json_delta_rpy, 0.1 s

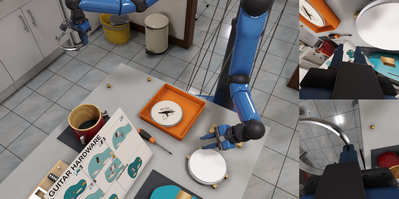R 715 -225 254, 0 0 -100, -57 82 0, 3. L 378 480 124, 58 -40 -71, 22 92 -33, 30. Base. Camera 761 912 1100, -20 -59 -78, -93 36 -3

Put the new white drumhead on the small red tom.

{"right": {"grip": 0.00}, "left": {"position": {"x": -14.4, "y": 19.8, "z": -4.8}, "rotation": {"roll": -8.4, "pitch": 1.6, "yaw": 7.5}}}
